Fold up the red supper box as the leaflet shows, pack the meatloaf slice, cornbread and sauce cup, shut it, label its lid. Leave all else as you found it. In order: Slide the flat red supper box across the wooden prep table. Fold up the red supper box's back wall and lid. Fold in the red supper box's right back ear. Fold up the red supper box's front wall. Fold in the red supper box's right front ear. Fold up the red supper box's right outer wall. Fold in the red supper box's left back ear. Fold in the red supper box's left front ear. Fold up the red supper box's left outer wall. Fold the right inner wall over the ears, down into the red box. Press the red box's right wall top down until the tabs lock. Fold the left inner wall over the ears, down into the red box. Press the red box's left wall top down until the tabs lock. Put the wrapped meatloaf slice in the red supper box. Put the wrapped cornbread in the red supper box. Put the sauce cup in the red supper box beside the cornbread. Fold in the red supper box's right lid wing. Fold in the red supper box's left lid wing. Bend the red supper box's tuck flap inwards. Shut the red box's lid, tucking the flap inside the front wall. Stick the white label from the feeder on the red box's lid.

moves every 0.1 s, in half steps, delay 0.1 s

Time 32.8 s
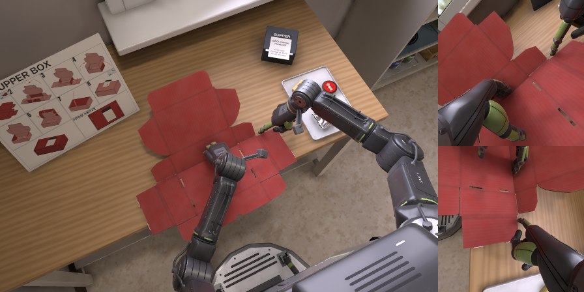C568 R564771374544589490413545520000t529583580i528642598m506540564r490538559l487528593e621712329 L507770346504599490536489407088t515505624i521402625m504402625r487401621l472401605e487736258

Ri492495506
Ri494496504
Ri496498502
Ri499500500
R504506500i503501498 L503500499
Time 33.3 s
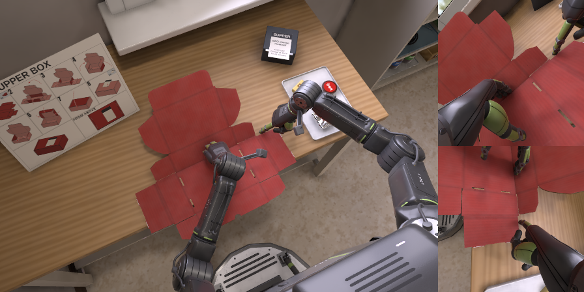C568 R564771374544589490413545519000t529583580i523642599m506540564r490538559l487528593e622712329 L507770346504599490536490407088t515505624i521402625m504402625r487401621l472401605e487736257

Ri506502497 L503502499
Ri507501497
R501504498500500496500i507501498
Ri505500501
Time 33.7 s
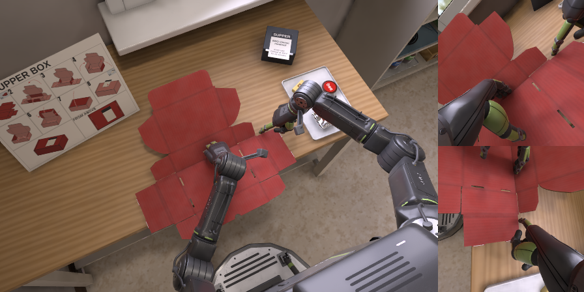C568 R565771374544589490413545520000t529583580i529645594m506540564r490538559l487528593e621712329 L508771346504599490536490407088t515505624i521402625m504402625r487401621l472401605e487736258

Ri501496506
Ri497496505
R499502497i493492509 L500500496
R500492504i490492509 L508496482
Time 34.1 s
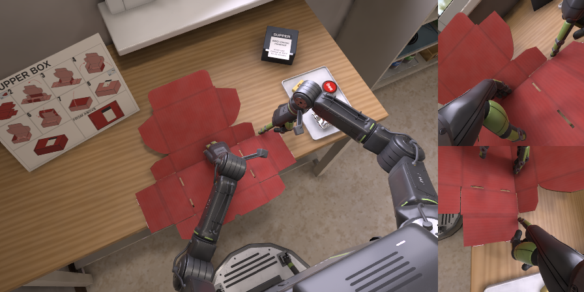C568 R564771374544589490413545520000t529583580i530644595m506540564r490538559l487528593e621712329 L508771346504599490536490407088t515505624i521402625m504402625r487401621l472401605e487736257

R501478516i489491509 L517492464
R495480524502498505500i492494505 L526494444502502501500
R488488525504498520500i501502497 L533500429502506501500
R486498526505498527500i506507493 L535502424502506501500e497520446
